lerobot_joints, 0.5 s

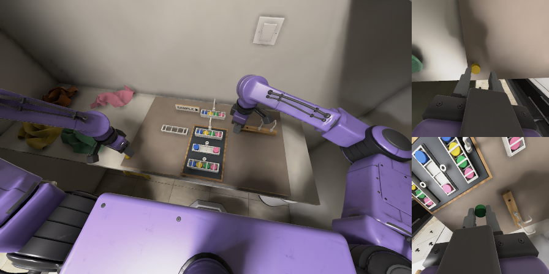R joints 85 33 96 103 -55 -116 39, 474 -77 139, 0 0 -100, 93 -36 1, 26. L joints 167 30 -28 135 -39 -30 1, 317 397 75, 0 -1 -100, -24 -97 1, 42. Torso joints 779. Base. Head 9 59. Camera 117 11 629, 51 8 -86, 15 -99 0
{"right_j1.pos": 84.8, "right_j2.pos": 32.8, "right_j3.pos": 96.2, "right_j4.pos": 102.6, "right_j5.pos": -55.2, "right_j6.pos": -115.9, "right_j7.pos": 39.3, "right_grip.pos": 27, "left_j1.pos": 166.9, "left_j2.pos": 30.0, "left_j3.pos": -27.9, "left_j4.pos": 135.1, "left_j5.pos": -39.1, "left_j6.pos": -29.6, "left_j7.pos": 1.3, "left_grip.pos": 45, "t1.pos": 778.7, "forward.pos": 0.0, "left.pos": 0.0, "turn_left.pos": 0.0, "pan.pos": 8.7, "tilt.pos": 59.0}

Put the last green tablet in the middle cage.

{"right_j1.pos": 85.9, "right_j2.pos": 15.9, "right_j3.pos": 92.1, "right_j4.pos": 102.7, "right_j5.pos": -57.1, "right_j6.pos": -112.0, "right_j7.pos": 54.4, "right_grip.pos": 24, "left_j1.pos": 165.9, "left_j2.pos": 30.7, "left_j3.pos": -29.9, "left_j4.pos": 134.1, "left_j5.pos": -40.4, "left_j6.pos": -28.3, "left_j7.pos": 2.4, "left_grip.pos": 45, "t1.pos": 777.8, "forward.pos": 0.0, "left.pos": 0.0, "turn_left.pos": 0.0, "pan.pos": 8.7, "tilt.pos": 58.9}
